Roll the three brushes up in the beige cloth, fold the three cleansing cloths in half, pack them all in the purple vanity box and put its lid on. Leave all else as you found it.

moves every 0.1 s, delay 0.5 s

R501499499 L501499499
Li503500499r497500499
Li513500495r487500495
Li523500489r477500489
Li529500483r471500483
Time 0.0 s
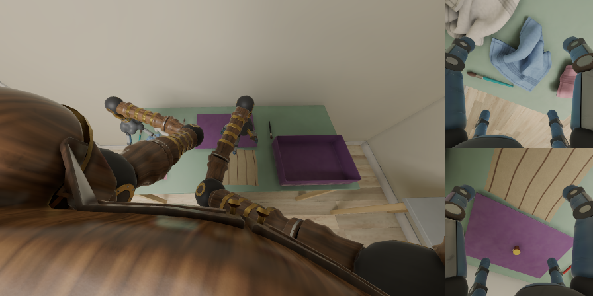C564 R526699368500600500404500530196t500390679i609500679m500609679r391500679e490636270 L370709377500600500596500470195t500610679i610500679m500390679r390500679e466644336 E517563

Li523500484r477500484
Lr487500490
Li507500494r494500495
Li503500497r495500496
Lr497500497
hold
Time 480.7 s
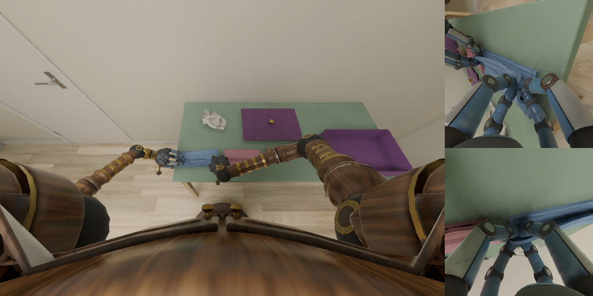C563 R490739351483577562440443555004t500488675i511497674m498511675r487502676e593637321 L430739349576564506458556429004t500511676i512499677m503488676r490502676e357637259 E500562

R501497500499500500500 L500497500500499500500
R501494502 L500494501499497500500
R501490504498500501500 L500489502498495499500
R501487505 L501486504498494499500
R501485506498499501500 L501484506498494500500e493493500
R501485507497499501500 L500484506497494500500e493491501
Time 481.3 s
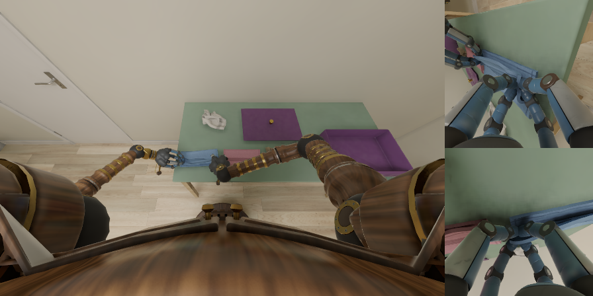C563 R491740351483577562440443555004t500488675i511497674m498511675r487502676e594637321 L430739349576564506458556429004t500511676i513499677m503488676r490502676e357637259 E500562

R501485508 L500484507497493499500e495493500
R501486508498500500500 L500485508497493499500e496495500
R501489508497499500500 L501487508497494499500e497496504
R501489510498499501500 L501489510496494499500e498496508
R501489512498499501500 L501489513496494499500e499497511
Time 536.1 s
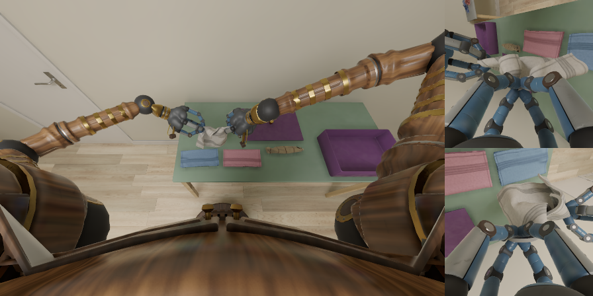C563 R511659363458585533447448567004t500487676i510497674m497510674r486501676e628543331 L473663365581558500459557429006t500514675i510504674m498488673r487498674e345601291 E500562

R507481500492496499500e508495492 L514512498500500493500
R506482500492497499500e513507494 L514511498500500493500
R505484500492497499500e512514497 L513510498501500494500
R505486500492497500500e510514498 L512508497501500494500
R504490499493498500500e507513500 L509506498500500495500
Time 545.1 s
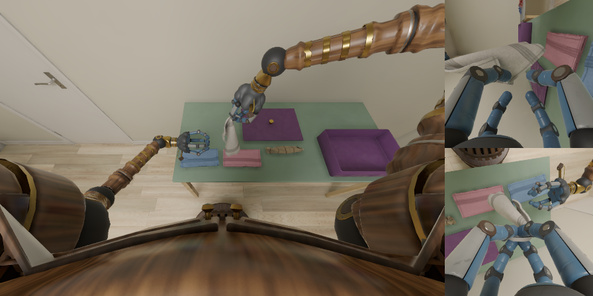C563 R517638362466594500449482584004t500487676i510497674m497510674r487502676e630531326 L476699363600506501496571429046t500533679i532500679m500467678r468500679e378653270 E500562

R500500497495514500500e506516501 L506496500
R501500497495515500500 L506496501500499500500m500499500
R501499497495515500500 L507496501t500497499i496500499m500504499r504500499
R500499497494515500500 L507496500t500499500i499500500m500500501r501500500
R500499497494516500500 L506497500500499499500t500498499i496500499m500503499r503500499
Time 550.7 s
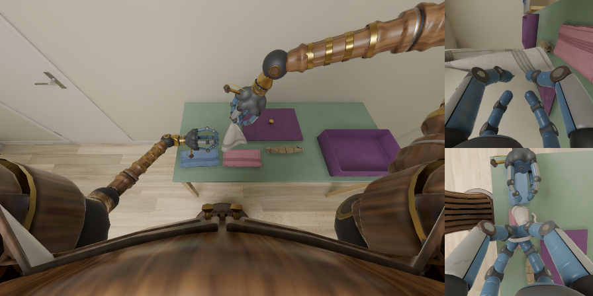C563 R517638359466594500570525567005t500487676i510496673m499511674r487502676e630529325 L490693366600505507502570429042t500531679i530500679m500469679r469500679e381655270 E500562

hold
hold
hold
hold
hold
hold
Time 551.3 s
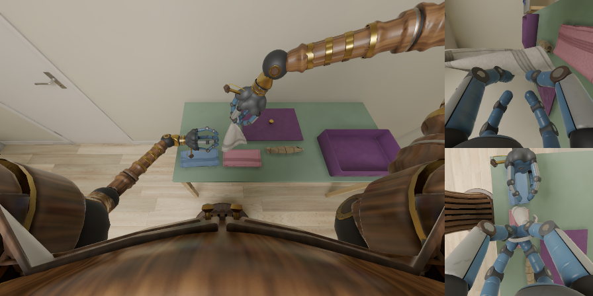C563 R517638359466594500570525567005t500487676i510496673m499511674r487502676e630529325 L490693366600505507502570429042t500531679i530500679m500469679r469500679e381655270 E500562

hold
hold
hold
hold
hold
hold
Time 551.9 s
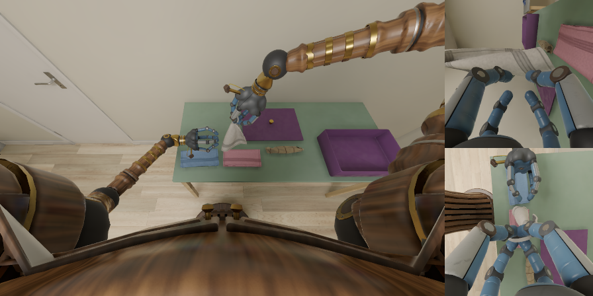C563 R517638359466594500570525567004t500487676i510496673m499511674r488502676e630529325 L490693366600505507502570429042t500531679i530500679m500469679r469500679e381655270 E500562

hold
hold
hold
hold
hold
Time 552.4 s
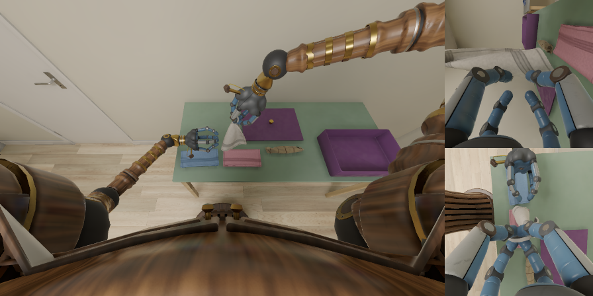C563 R517638359466594500570525567004t500487676i510496673m499511674r488502676e630529325 L490693366600505507502570429042t500531679i530500679m500469679r469500679e381655270 E500562

hold
hold
hold
hold
hold
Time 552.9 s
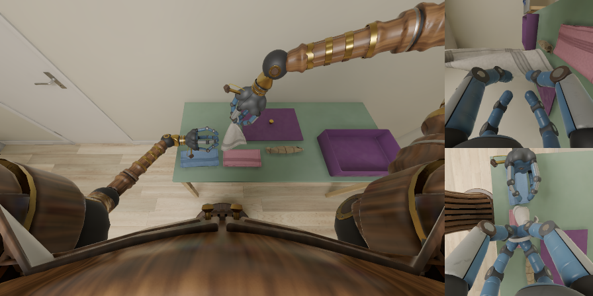C563 R517638359466594500570525567005t500487676i510496673m499511674r487502676e630529325 L490693366600505507502570429042t500531679i530500679m500469679r469500679e381655270 E500562

hold
hold
hold
hold
hold
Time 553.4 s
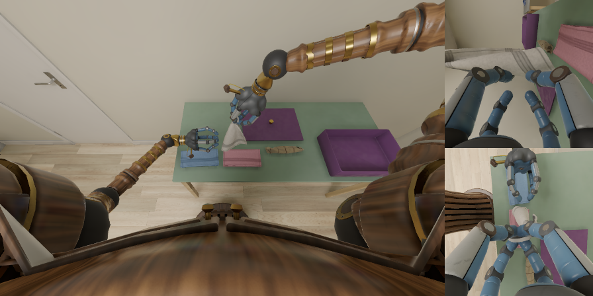C563 R517638359466594500570525567005t500487676i510496673m499511674r487502676e630529325 L490693366600505507502570429042t500531679i530500679m500469679r469500679e381655270 E500562

hold
hold
hold
hold
hold
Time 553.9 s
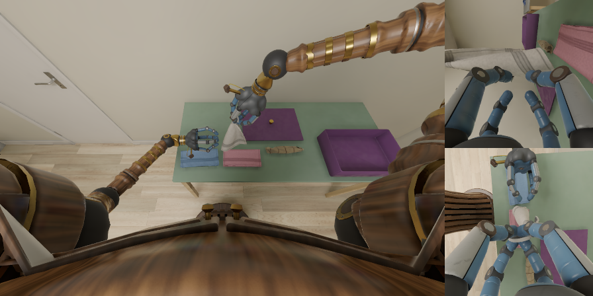C563 R517638359466594500570525567005t500487676i510496673m499511674r487502676e630529325 L490693366600505507502570429042t500531679i530500679m500469679r469500679e381655270 E500562

hold
hold
hold
hold
hold
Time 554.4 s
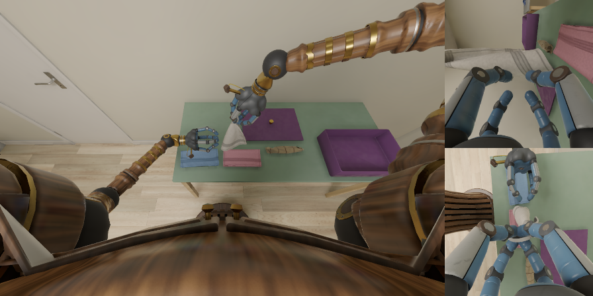C563 R517638359466594500570525567005t500487676i510496673m499511674r487502676e630529325 L490693366600505507502570429042t500531679i530500679m500469679r469500679e381655270 E500562

hold
hold
hold
hold
hold
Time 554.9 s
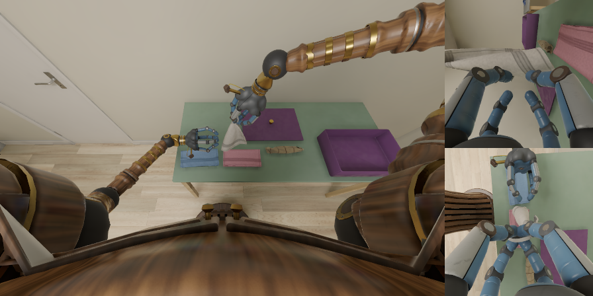C563 R517638359466594500570525567005t500487676i510496673m499511674r487502676e630529325 L490693366600505507502570429042t500531679i530500679m500469679r469500679e381655270 E500562

hold
hold
hold
hold
hold
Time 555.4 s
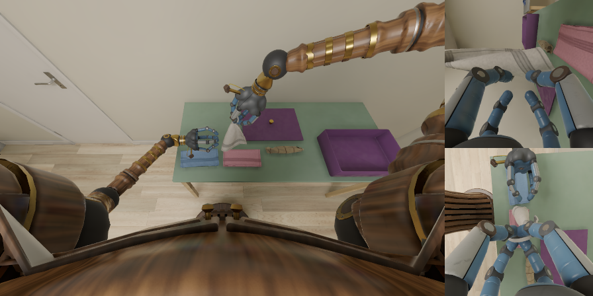C563 R517638359466594500570525567005t500487676i510496673m499511674r487502676e630529325 L490693366600505507502570429042t500531679i530500679m500469679r469500679e381655270 E500562

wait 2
L501499502500502500500t500499500
L502497505500505500500i499500500m500501500r501500500
L504495508500507500500
L506494512500508500500t500499500
L507494514500509500500m500501500r501500500
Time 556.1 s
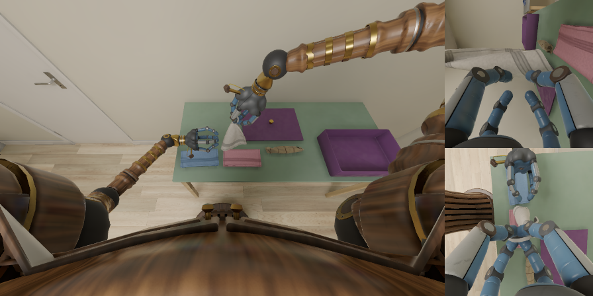C563 R517638359466594500570525567005t500487676i510496673m499511674r487502676e630529325 L490693366600505507502570429042t500531679i530500679m500469679r469500679e381655270 E500562

R500499498 L507493515501509500500i499500500
L508492515501509500500t500499500m500501500r501500500
L507492514500509501500
L507494511500508501500t500496498i495500498m500505498r505500498
L507495508500507500500t500499500i499500500m500501500r501500500e515486533
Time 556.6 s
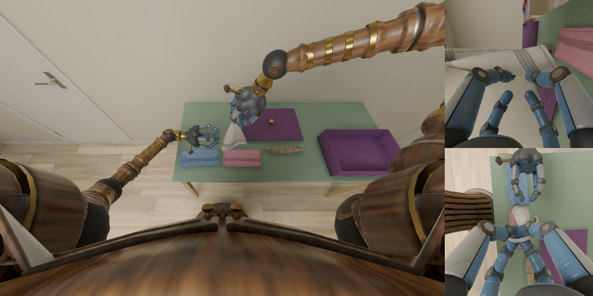C563 R517638359466594500570525567005t500487676i510496673m499511674r487502676e630529325 L491692369600505497495570429040t500530679i530500679m500470679r470500679e383652280 E500562

L508497504500505500500
L508497502500503500500
L511498499500503500500t500499500i500500501m499500500r500500501
L513497498500503500500t500499500m500501500r501500500
L516498497500502500500i499500500r501500500
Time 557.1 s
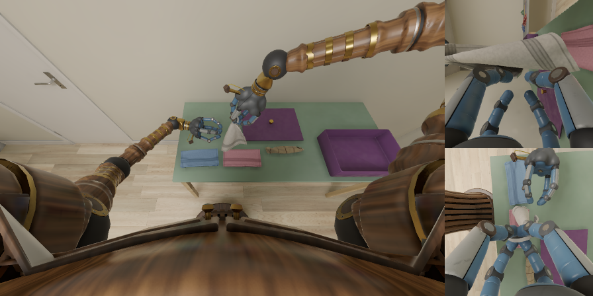C563 R517638359466594500570525567005t500487676i510496673m499511674r487502676e630529324 L495688377598505480482570431037t500528679i528500679m500472679r472500679e390645301 E500562

L517498497501502500500i498500499
L517499496501502500500t500499500i499500499m500501500r501500500e512498512
L516499496500502500500e511497511
L515498496500502500500e511498509
L513498496e510498509
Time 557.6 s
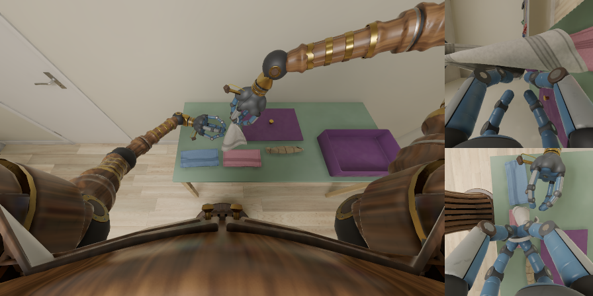C563 R517638359466594500570525567005t500487676i510496673m499511674r487502676e630529324 L500687378596505472477570433035t500527679i527500679m500473679r472500679e395643309 E500562

L509499497500501500500t500499500i499500500m500501500r501500500e509498507
L505499497500501500500
L503499498500501500500
hold
hold
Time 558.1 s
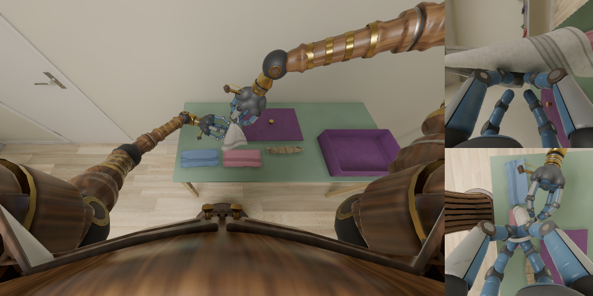C563 R517638359466594500570525567005t500487676i510496673m499511674r487502676e630529324 L509687376595505468474571434032t500526679i526500678m500474679r473500679e400642313 E500562

hold
L499499498
hold
hold
hold
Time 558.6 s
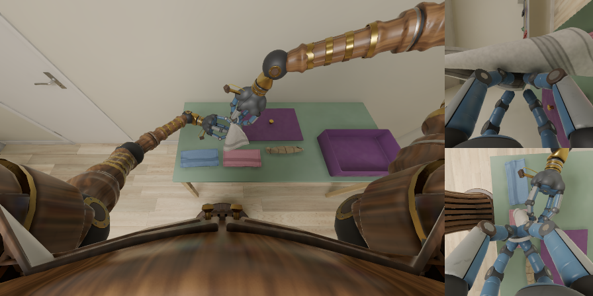C563 R517638359466594500570525567005t500487676i510496673m499511674r487502676e630529324 L512687376594505466473571435031t500525679i525500678m500475679r474500679e402641314 E500562

hold
hold
hold
hold
Lr501500500
Lt500495498i493500497m500508497r508500497
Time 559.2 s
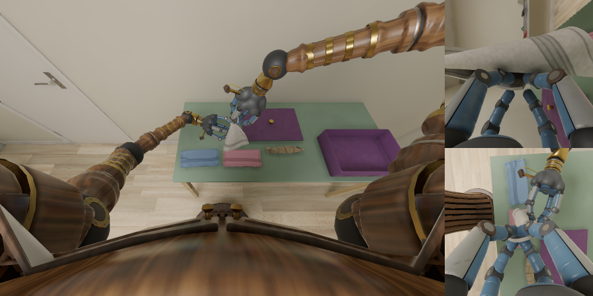C563 R517638359466594500570525567005t500487676i510496673m499511674r487502676e630529324 L512687376594505466473571435031t500525679i525500678m500475679r474500679e402641314 E500562

Lt500490495i486500493m500515493r515500493
Lt500488493i483500491m500518490r518500490
Lt500488494i483500491m500517490r518500490
L501499498t500489494i484499490m501516490r516500490
Li485498491m502515491r516501490
L501499498t500490495m502515491r516502490
L500499498
L500499498i485498491r517502490
